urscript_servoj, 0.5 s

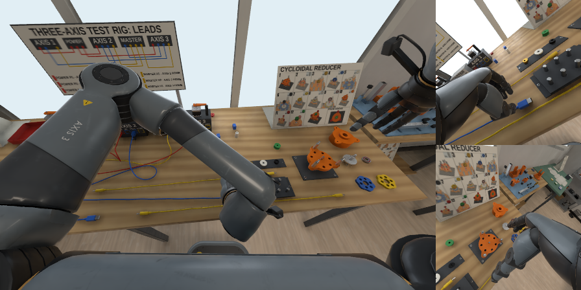R joints 65 124 -54 117 -84 84 -97, 419 -401 285, -1 25 -97, 41 -88 -23, 96, tips 17 -13 122, 29 106 123, 6 107 125, -18 107 121. L joints 96 22 -94 125 -128 95 -47, 314 -55 58, 6 -2 -100, -99 -11 -6, 20, tips 17 -30 122, 25 -67 124, 6 -65 124, -13 -40 66. Torso joints 651. Base. Camera 126 0 559, 62 0 -78, 1 -100 0
servoj([1.1262, 2.1701, -0.9457, 2.0433, -1.4665, 1.4615, -1.7009]) # right
rq_move(0) # right
set_thumb([0.017, -0.013, 0.122]) # right
set_index([0.029, 0.106, 0.123]) # right
set_middle([0.006, 0.107, 0.125]) # right
set_ring([-0.018, 0.107, 0.121]) # right
servoj([1.6698, 0.3771, -1.6358, 2.1789, -2.2275, 1.6625, -0.8125]) # left
rq_move(203) # left
set_thumb([0.017, -0.030, 0.122]) # left
set_index([0.025, -0.067, 0.124]) # left
set_middle([0.006, -0.065, 0.124]) # left
set_ring([-0.013, -0.040, 0.066]) # left
set_torso([0.651])
set_base([0.000, 0.000, 0.0000])

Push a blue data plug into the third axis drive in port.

servoj([1.1240, 2.1617, -0.9452, 2.0366, -1.4699, 1.4634, -1.7011]) # right
servoj([1.6178, 0.2846, -1.7159, 2.0826, -2.3056, 1.6213, -0.7920]) # left
rq_move(220) # left
set_thumb([0.017, -0.028, 0.124]) # left
set_index([0.025, -0.066, 0.124]) # left
set_middle([0.006, -0.066, 0.124]) # left
set_ring([-0.013, -0.040, 0.067]) # left
set_base([0.000, 0.000, -0.0003])
